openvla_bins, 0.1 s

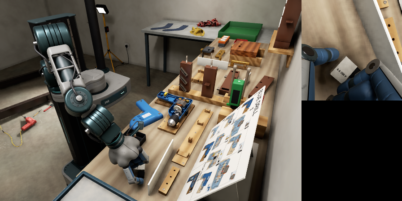R -36 243 726, 44 71 55, -2 62 -79, 67, tips 0 -43 158, -16 0 121, 0 43 158, 23 0 94. Base. Camera 624, -3 -83 -55

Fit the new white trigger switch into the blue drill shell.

128 128 128 128 128 128 83 128 138 128 128 128 128 128 120 128 128 128 128 128 128 128
